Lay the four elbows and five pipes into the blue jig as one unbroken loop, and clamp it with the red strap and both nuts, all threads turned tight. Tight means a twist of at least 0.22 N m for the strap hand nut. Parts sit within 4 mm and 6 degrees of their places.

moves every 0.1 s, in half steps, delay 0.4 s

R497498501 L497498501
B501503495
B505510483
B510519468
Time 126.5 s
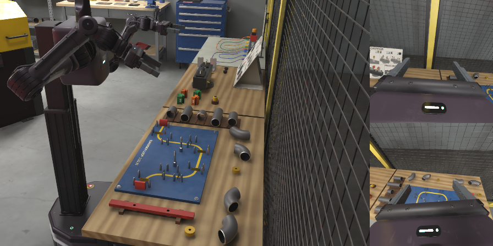C527 R481601561586551500501498400110e370603525 L502601742597507477477499403110e393656757

B515527454
B519534442
B522538435
B523540431
B523539433
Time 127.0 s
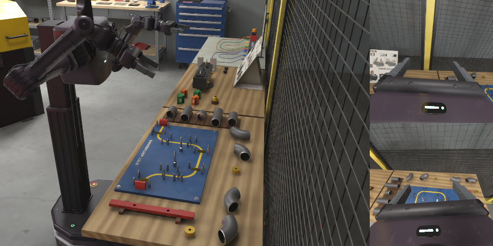C527 R477601559586551494494498400110e367603530 L510600738595507470470499404110e400656760

R497500497 L497498497 B521535438
B517530448
B513523460
B508514475
B503505490
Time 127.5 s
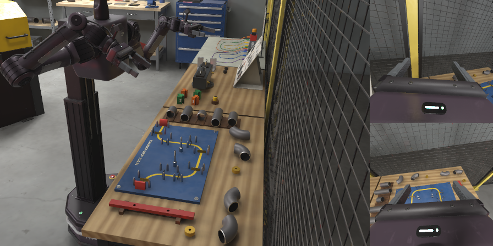C527 R466601558582551473470498405110e350603555 L542601723585507448448499415110e439656771

hold
hold
hold
hold
hold
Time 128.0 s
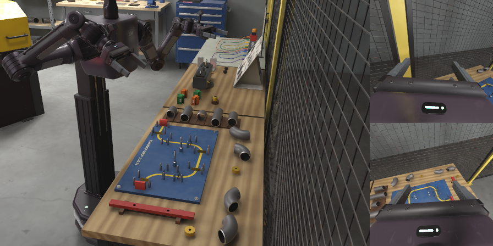C527 R460601558578551464460498408110e344604570 L554601714579507439439499421110e460656772

hold
hold
hold
hold
L502514488504506501461
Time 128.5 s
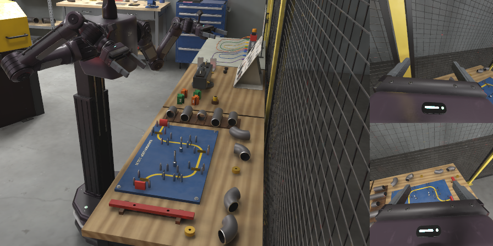C527 R460601557578551465460498408110e344603569 L553601713579507439439499421110e460656772

L508532473507514505500
L512552457510522508500
L515566444514530509500
L517574440517532511500
L515574439517532511500
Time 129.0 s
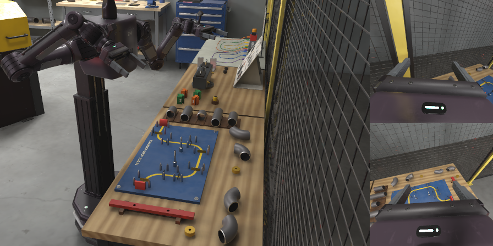C527 R460601557579551465460498408110e344603569 L554603711577509437437500423110e460656772

L515574439517534511500
L515576439517534511500e555464506
L517576440518532509500
L515574439519532507500
L516574442519532507500
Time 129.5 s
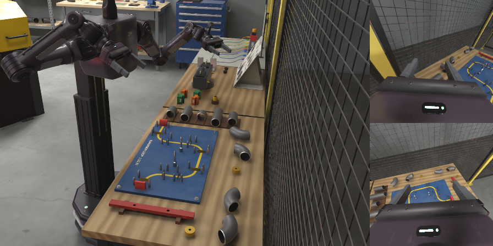C527 R460601557578551465460498408110e344603569 L558622695555526420417502444071e467650776

L515574444519532507500e575474460
L515574444519534505500e577478444
L514572441518534503500e578466442
L516574442518532503500e576452441
L514578446521532502500e574446430
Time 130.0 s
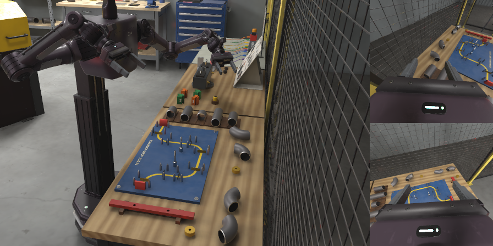C527 R460601557578551464460498408110e344603570 L563643678526544414404502473071e484640775

L514582447521532502500e572444412
L513586449519530501500e565444398
L511582466515520501500e545458410
L506572483511510500500e525476435
L501552498e512494462
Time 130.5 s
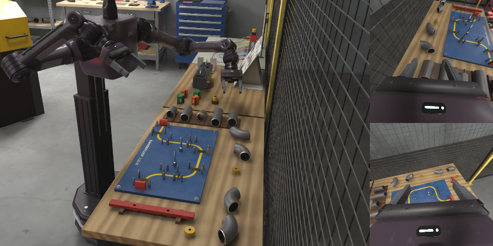C527 R460601557578551464460498408110e344604570 L568665662497559419400502505071e504629758

L499530504501502498500e505498481
L497516503
L497506501
hold
hold
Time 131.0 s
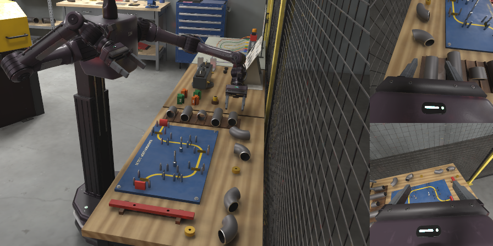C527 R460601557579551465460498408110e344603570 L570683655486566426402500519071e514621739

hold
hold
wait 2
L495496502
hold
hold
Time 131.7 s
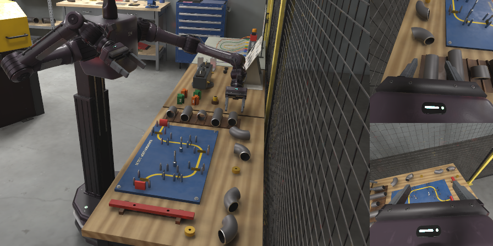C527 R460601557579551465460498408110e344604570 L570685655486566426402500519071e514621738

hold
L496516500
L494532500500502500500
L494544500e506504474
L497544501500502500460e504500474
L497536503500502500460e502500477
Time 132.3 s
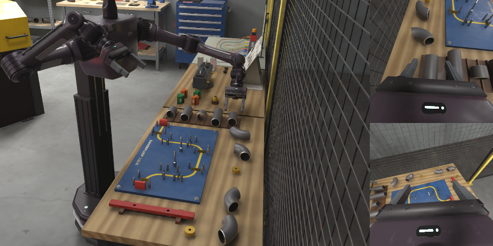C527 R460601557579551465460498408110e344604570 L570685655486566426402500519071e514621739

L497524503500500500460e502502484
L497512501e500502489
L497502503500500500460
L497498501500500500460
L496498500500500500490
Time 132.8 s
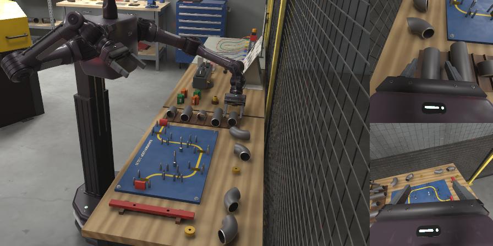C527 R460601557578551465460498408110e344604570 L569696655484566427402500521071e514622734

L496498500500500500490
L495498502500500500490
hold
hold
hold
hold
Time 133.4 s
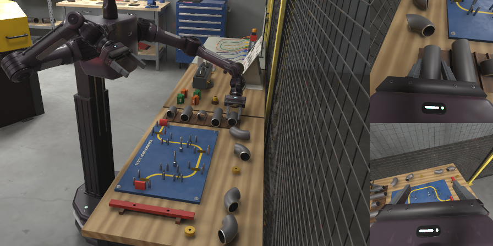C527 R460601557579551465460498408110e344604570 L569697655484566427402500521048e514622734

L496478500
L496456500
L492426499e504468534
L482406497e501466548
L458406492
L432420482
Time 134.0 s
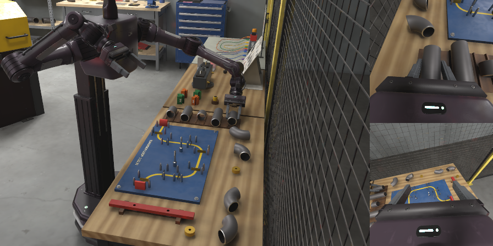C527 R460601557578551465460498408110e344604570 L569695655484567427402499520048e514622735

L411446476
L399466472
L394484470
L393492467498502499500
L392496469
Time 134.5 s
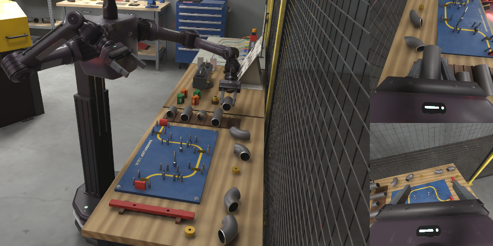C527 R460601557579551465460498408110e344604570 L558673652485567427402500520048e512616750

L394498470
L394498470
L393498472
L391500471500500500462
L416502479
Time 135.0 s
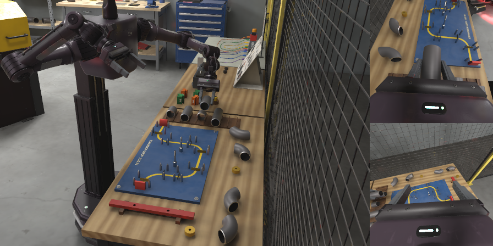C527 R460601557579551465460498408110e344604570 L529671644485567427402500521048e506620761

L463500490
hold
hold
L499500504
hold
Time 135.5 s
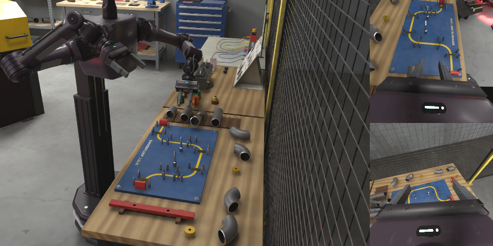C527 R460601557579551465460498408110e344603570 L504671637485567427402500521030e504624762

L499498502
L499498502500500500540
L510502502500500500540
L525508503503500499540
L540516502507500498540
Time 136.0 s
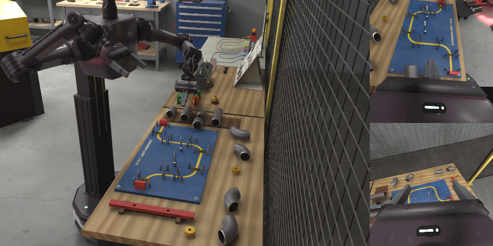C527 R460601557579551465460498408110e344603570 L504671637485567427402500521000e504624761

L551520502507500498540
L552520503507500498540
L551518502507500498535
L540512502507500498500
L526508504
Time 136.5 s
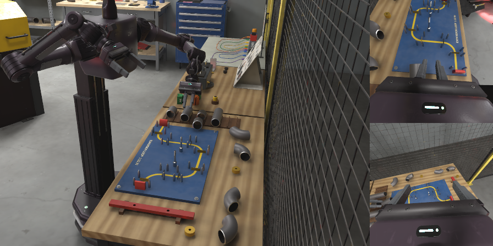C527 R460601557579551465460498408110e344603570 L511674637485569429402500521029e506624759

L512504502
L504500501
L501498503
hold
hold
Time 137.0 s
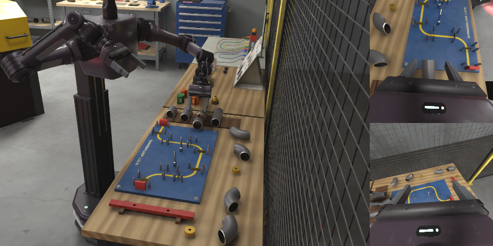C527 R460601557578551465460498408110e344603570 L522678637486573433402500521071e508624754

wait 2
L500516504502496501500
L502534507502492501500
L502550511503488499500
L504558512501486498500
L503556510500490500500
L502550507500494500460
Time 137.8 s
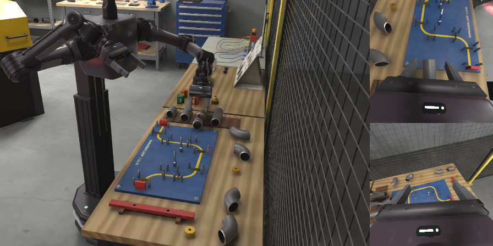C527 R460601557579551465460498408110e344603570 L522679637486573433402500520071e508624754

L499538504500498500460
L497524501500500500460
L499510502
L499502504500500500460
L499500504500500500460
